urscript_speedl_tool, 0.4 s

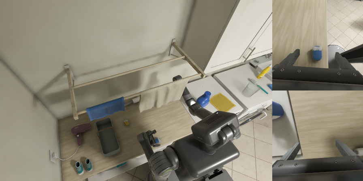R 361 1161 861, 0 100 0, -93 0 -37, 110. L 173 1277 453, 60 77 22, 35 0 -94, 110. Camera 1360, 0 79 61, 100 0 0

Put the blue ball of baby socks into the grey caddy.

speedl(in_tool([0.000, 0.001, 0.000, 0.00, 0.00, 0.00]), a=5) # right
rq_move(0) # right
speedl(in_tool([-0.013, 0.002, 0.040, 0.01, 0.00, -0.02]), a=5) # left
rq_move(93) # left
